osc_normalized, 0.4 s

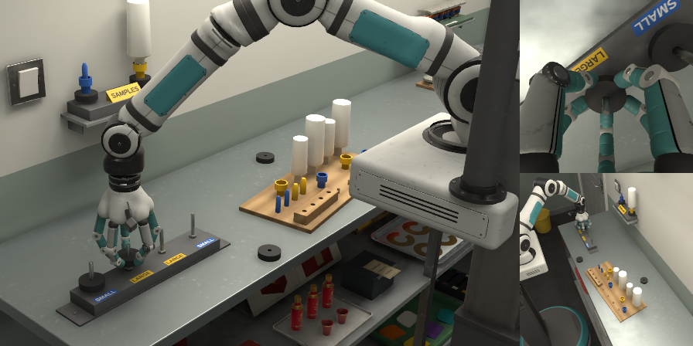R 532 411 66, -1 0 -100, 100 1 -1, 41, tips 0 -29 146, 26 -8 146, 17 23 146, -16 23 146, -28 -9 146. Base. Camera -490 1265 865, 57 -70 -42, -76 -64 4

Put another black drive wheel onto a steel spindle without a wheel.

[0.004, -0.001, -0.061, 0.000, 0.000, 0.000, 0.67, 0.000, 0.000, 0.000, 0.006, 0.005, 0.006, -0.008, 0.001, 0.000, 0.000, 0.000, 0.000, 0.000, 0.000, 0.000, 0.000, 0.000, 0.000]
